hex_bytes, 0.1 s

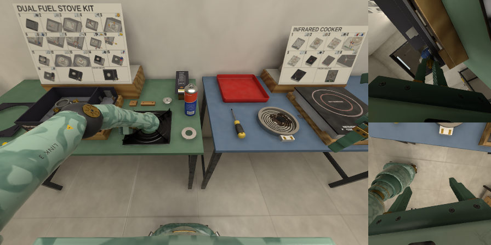R 429 289 180, 0 100 0, 94 0 34, 92. L -368 463 389, -100 3 0, 2 66 -75, 16. Base. Head 0 50. Camera 545, 0 76 64, 100 0 0

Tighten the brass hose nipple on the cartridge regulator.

8008008008008008002A6800800800800800800DA0800800800800800
